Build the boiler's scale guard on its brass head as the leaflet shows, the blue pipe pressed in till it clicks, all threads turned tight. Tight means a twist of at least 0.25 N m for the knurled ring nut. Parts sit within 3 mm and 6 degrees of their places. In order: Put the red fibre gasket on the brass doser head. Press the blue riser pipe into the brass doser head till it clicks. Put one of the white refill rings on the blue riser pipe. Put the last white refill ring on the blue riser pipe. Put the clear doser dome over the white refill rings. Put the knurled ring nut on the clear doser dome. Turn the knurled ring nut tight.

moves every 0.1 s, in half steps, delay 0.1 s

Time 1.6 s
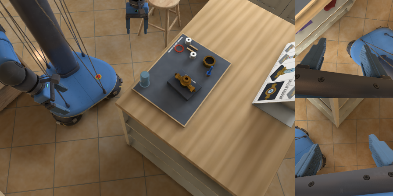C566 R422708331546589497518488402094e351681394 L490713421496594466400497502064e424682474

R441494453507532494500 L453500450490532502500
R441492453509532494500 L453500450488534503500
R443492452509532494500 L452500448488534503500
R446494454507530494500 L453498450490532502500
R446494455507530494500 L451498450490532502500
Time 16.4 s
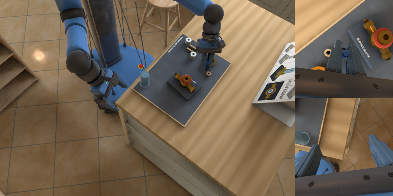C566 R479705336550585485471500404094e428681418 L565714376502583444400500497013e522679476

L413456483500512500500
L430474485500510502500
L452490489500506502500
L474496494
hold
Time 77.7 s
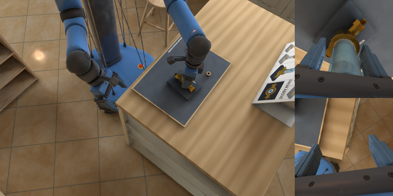C566 R479705336550585485471500404094e428681418 L548720367500600500503500600068e525663443

L500498500500406500500
L500498500500442500500
L500498500500480500500
L500500500
hold
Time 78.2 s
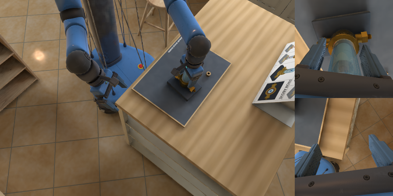C566 R479705336550585485471500404094e428681418 L548720367499600500459500591068e525663443

L500500500500500500485
hold
hold
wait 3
L500498500500508500500
L500500500500544500494
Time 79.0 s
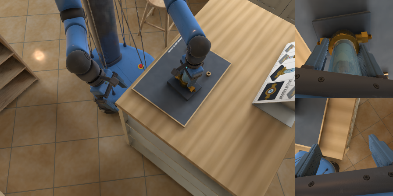C566 R479705336550585485471500404094e428681418 L548720367499600500461500592058e526663443

L500500500500580500500
L500500500500598500500
L500500500500602500500
L500500500500600500500
L500500500498602500500
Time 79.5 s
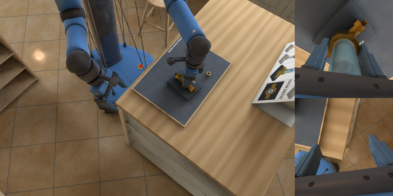C566 R479705336550585485471500404094e428681418 L548720367500600500537500593058e525663443

L500500500498602500500
L500500500498602500500
L500500500498602500500
L500500500499602502500
L500500500500600502500
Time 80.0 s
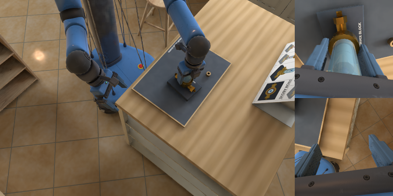C566 R479705336550585485471500404094e428681418 L548720367500600500598500522058e525663443

L500500500500600502500
L500500500500602502500
L500500500500602502500
L500500500500600502500
L500500500500600502500
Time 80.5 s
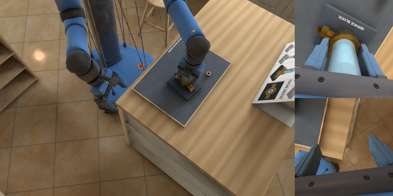C566 R479705336550585485471500404094e428681418 L548720367501600500567500426058e525663443

L500500500500602502500
L500500500500600502500
L500500500500590502500
L500500500500578500500
L500500500500566500500
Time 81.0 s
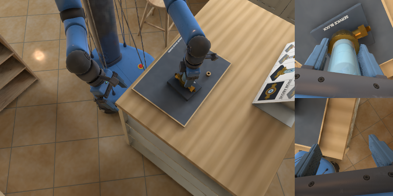C566 R479705336550585485471500404094e428681418 L548721367499600500493500400058e525663444

L500500500500558500500
L500500500500552500500
L500500500500544500500
L500500500500528500500
L498500500500512500500
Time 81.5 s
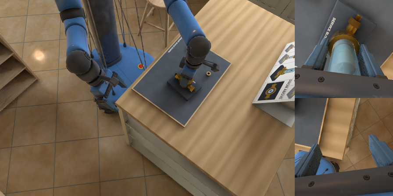C566 R479705336550585485471500404094e428681418 L548721367499600500448500415058e526663443

hold
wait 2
L499500502500500500504
L499500502500506500500
L498500500500518500500
L500500500500530500500
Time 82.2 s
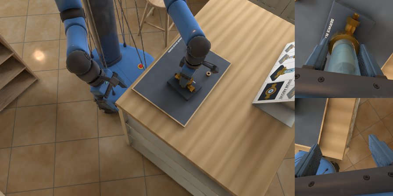C566 R479705336550585485471500404094e428681418 L548721367500600500444500417058e525663443

L500500500500534500500
L500500500500528500500
hold
hold
L500500500500506500522
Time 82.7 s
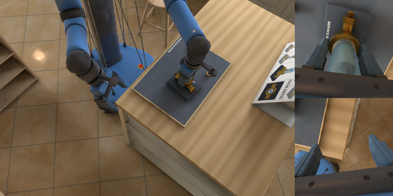C566 R479705336550585485471500404094e428681418 L548721367500600500430500428058e525663443

hold
hold
hold
hold
hold
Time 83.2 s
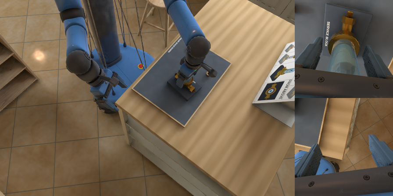C566 R479705336550585485471500404094e428681418 L548721367500600500429500430080e525663443

L500496500
L500478502
L500456502498500499500
L497442511489500497500
L493434522478500495500
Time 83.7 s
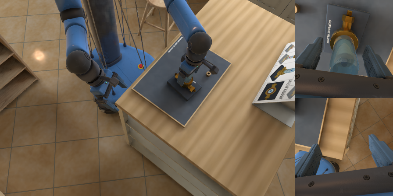C566 R479705336550585485471500404094e428681418 L548712368501600496428498430080e525665446

L489432540473500492500
L486432551471500491500
L483438556469500491500
L484442558469500491500
L484450560471500491500
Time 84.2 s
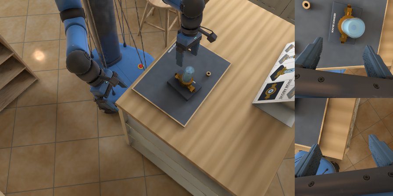C566 R479705337550585485472500404094e428681418 L544695381509594468428484433080e519676467

L482458560473500492500
L486470549478500493500
L490482535484500496500
L494492518491500498500
hold
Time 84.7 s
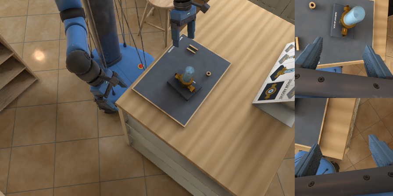C566 R479705337550585485471500404094e428681418 L541687392514586452427476436080e513681484

hold
hold
hold
hold
hold
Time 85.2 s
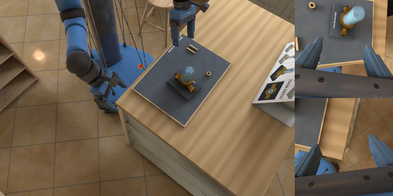C566 R479705336550585485471500404094e428681418 L541687392514587452427476436080e513681484

hold
hold
hold
hold
hold
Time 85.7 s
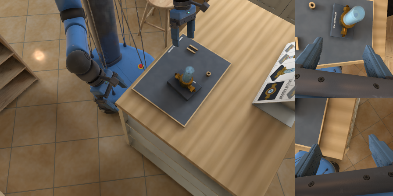C566 R479705336550585485471500404094e428681418 L541687392514587452427476436080e513681484

hold
hold
hold
hold
hold
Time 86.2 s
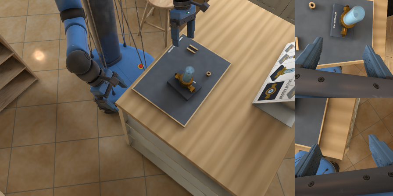C566 R479705336550585485471500404094e428681418 L541687392514587452427476436080e513681484

done
